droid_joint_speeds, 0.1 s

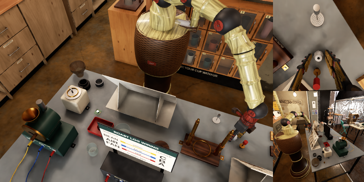R joints -54 67 19 53 0 41 0, 464 597 21, -1 -1 -100, -81 59 0, 52. Torso joints 415. Camera 1122 297 1062, -57 -25 -78, -38 92 -2

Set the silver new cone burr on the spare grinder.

[0.00, -0.04, 0.00, 0.03, 0.00, 0.01, 0.00, 0.60, 0.000]
